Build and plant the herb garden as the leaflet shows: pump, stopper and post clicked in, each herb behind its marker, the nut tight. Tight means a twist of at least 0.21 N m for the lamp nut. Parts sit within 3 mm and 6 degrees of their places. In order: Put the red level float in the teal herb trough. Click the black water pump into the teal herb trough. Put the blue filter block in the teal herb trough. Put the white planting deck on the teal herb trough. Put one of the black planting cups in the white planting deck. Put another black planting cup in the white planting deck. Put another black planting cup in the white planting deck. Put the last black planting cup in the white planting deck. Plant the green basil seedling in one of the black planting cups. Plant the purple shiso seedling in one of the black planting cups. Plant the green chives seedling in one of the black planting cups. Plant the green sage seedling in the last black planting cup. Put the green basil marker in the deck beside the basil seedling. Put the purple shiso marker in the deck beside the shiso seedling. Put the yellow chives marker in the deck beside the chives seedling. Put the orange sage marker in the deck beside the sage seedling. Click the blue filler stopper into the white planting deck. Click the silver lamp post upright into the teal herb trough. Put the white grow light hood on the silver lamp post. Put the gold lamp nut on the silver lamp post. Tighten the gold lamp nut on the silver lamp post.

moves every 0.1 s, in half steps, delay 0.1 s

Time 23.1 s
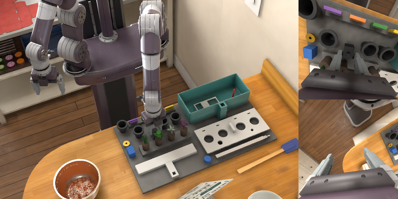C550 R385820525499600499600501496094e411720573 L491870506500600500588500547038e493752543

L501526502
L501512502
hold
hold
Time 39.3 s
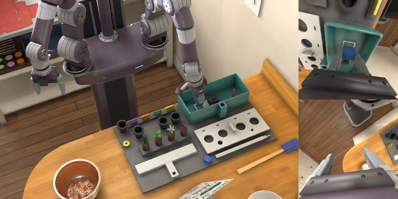C550 R386820525499600499600501496094e411719573 L543862543518598509461499592038e518741564

L501532504
hold
hold
hold
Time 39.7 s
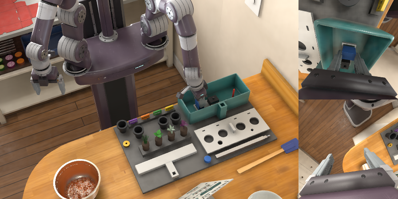C550 R386820525499600499600501496094e411719573 L544868543519598508461500592038e520747561

L501500502
L502504501499500502500
L502508499497500505500
L500508500
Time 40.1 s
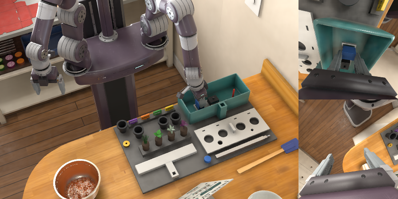C550 R386820525499600499600501496094e411719573 L544869543518598508461500592038e521747561

L499510502
L501510502
L500510500
L499510502
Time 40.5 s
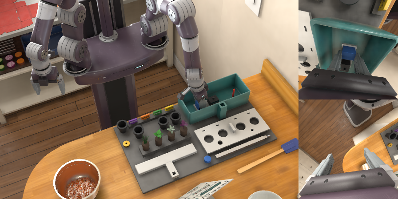C550 R386820525499600499600501496094e411719573 L544871543517598507461500592038e522749560

L499510502
L499510502
L499510502
hold
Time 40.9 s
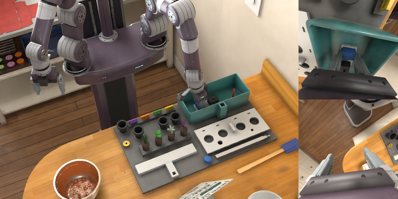C550 R385820525499600499600501496094e411719573 L544873543517598507461500592038e522750560

L500500500500500500500
L501500502501500502500
hold
hold
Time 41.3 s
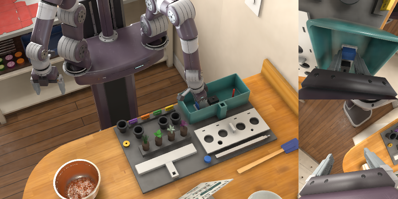C550 R386820525499600499600501496094e411720573 L544872543517598507461500592038e522750560

hold
hold
L499500502501500502510
hold
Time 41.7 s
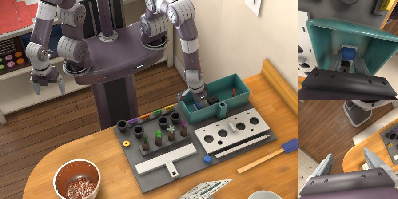C550 R386820525499600499600501496094e411719573 L544872543517598507461500592038e522750560

hold
hold
L500494500
L502468499
L504440499500500500483
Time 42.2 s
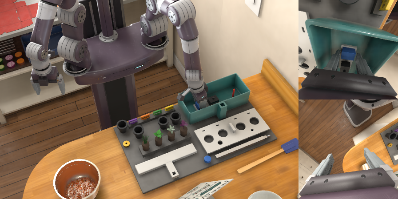C550 R386820525499600499600501496094e411719573 L544872543517598507461500592048e522750560

L506432498500502500500
L510438497500506500500
L512458497502516501500
L509478496505526503500
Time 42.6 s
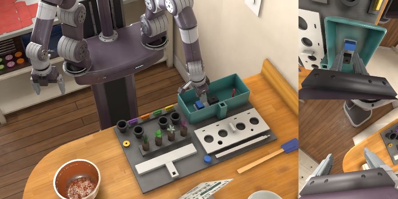C550 R386820525499600499600501496094e411719573 L546859542517598506463501593031e520740565

L513488493505532503500
L514492492503536503500
L517494493503536503500
L518496491503536503500
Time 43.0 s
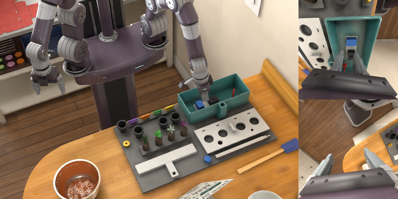C550 R386820525499600499600501496094e411719573 L548856541516599505485497599031e521738566

L520498491503536503500
L520498489502538501500
L521496486502538501500
L523496484503536503500
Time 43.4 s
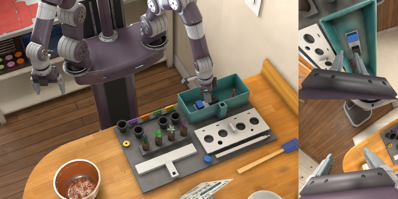C550 R386820525499600499600501496094e411719573 L553856539515599503513495599031e523738565

L524498481503536503500
L525498477503536503500
L527496470503536503500
L527496468502536506500
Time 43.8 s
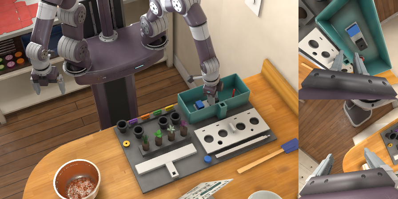C550 R386820525499600499600501496094e411719573 L558855534513599501539494592031e527740564

L530498463502536506500
L531498461502538506500
L531498461502538506500
L532496458499536504500
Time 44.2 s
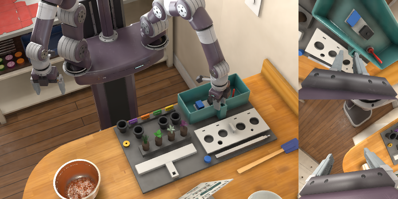C550 R386820525499600499600501496094e411719573 L564855526508600500563494577031e531744560

L531496459499536504500
L527498462502536506500
L524500467502536506500
L520502474501534504500
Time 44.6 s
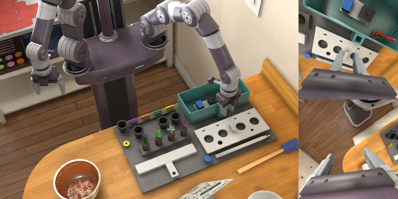C550 R386820525499600499600501496094e411719573 L571855517504600500582497557031e536750556

L517504479501526504500
L515508479501518502500
L514522482
L511532487
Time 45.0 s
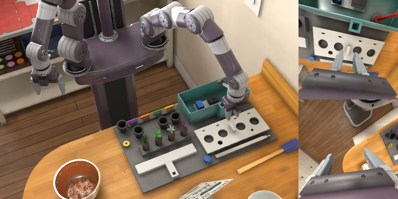C550 R386820525499600499600501496094e411719573 L575856511500600500592500539031e539756553

L507522494
hold
hold
hold
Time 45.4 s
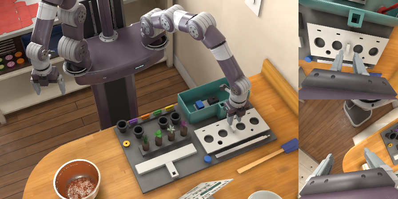C550 R386820524499600499600501496094e411719573 L577861509501600500592499539031e541760551

hold
L498498501
L496498501
L496498501
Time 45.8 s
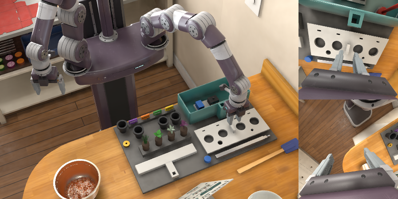C550 R386820525499600499600501496094e411719573 L577861509501600500592499539031e541760551

hold
hold
L498528501498500501500
L498556501
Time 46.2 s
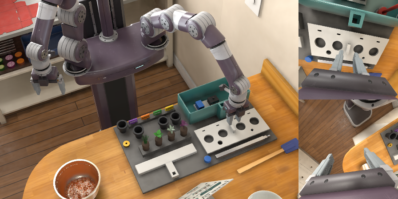C550 R386820525499600499600501496094e411719573 L577861509501600500592499539031e541760551

L500564500
L500554500498500501500
L499536502
L499514502
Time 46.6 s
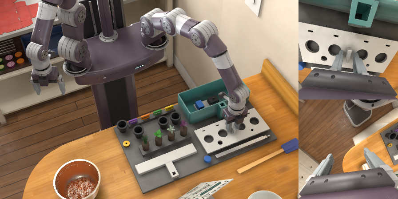C550 R386820524499600499600501496094e411719573 L576875509500600500592500539031e543768549

L499502502
hold
hold
L498498501500500500468
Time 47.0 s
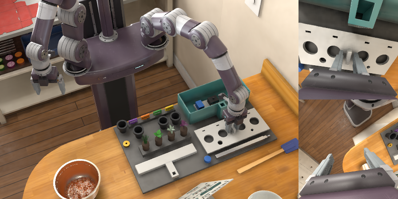C550 R386820525499600499600501496094e411719573 L576876509500600499592500539031e544770548

hold
hold
hold
L499492502
L499466502
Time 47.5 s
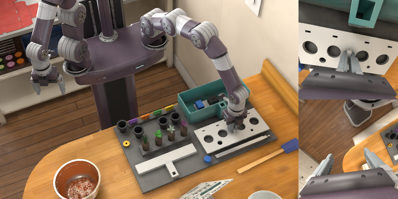C550 R386820525499600499600501496094e411719573 L576876509500600499592500539011e544770548

L501434502
L499406502
L494390508
L491392519
